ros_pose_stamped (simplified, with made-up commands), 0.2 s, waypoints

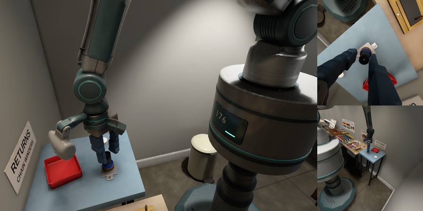R 557 -80 67, -1 0 -100, 84 55 -1, 35. Base. Camera 580 373 496, -36 -80 -49, -92 40 3
pose: {position: {x: 0.5574, y: -0.0801, z: 0.0674}, orientation: {x: -0.476, y: -0.879, z: 0.004, w: 0.004}}
gripper: {position: 0.0352}
base: {forward: 0.0000, left: 0.0000, turn_left: 0.000}

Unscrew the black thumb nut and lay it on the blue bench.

pose: {position: {x: 0.5592, y: -0.0878, z: 0.0677}, orientation: {x: -0.681, y: -0.732, z: 0.004, w: 0.003}}
